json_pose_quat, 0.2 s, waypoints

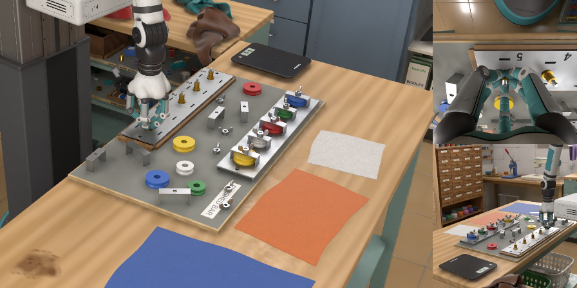R 423 -132 48, 0 0 -100, 72 69 0, 9, tips 0 -13 146, 12 -4 145, 7 10 146, -8 10 146, -12 -4 146. Camera 1429 -1388 997, -45 72 -53, 82 57 7
{"arm": {"position": [0.423, -0.132, 0.048], "rotation": [0.002, -0.393, -0.920, -0.001], "gripper": 0.009, "thumb": [0.000, -0.013, 0.146], "index": [0.012, -0.004, 0.145], "middle": [0.007, 0.010, 0.146], "ring": [-0.008, 0.010, 0.146], "little": [-0.012, -0.004, 0.146]}}

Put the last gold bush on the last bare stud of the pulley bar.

{"arm": {"position": [0.422, -0.131, 0.048], "rotation": [0.000, -0.395, -0.919, -0.001], "gripper": 0.013, "thumb": [0.000, -0.015, 0.146], "index": [0.014, -0.005, 0.145], "middle": [0.008, 0.011, 0.146], "ring": [-0.009, 0.011, 0.146], "little": [-0.013, -0.005, 0.146]}}
